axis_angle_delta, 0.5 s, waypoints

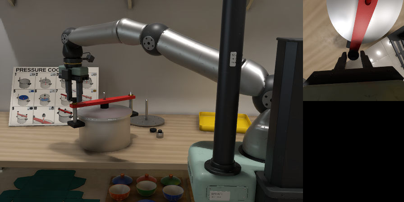R 395 625 211, 0 0 -100, -51 -86 0, 40. Base. Camera -830 323 498, 97 1 -23, 1 -100 2

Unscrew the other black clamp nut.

position: 0.1 0.0 -0.1; rotation: 0.00 0.00 -1.00 51.5; gripper: 2.6
base: 0.0 0.0 0.0
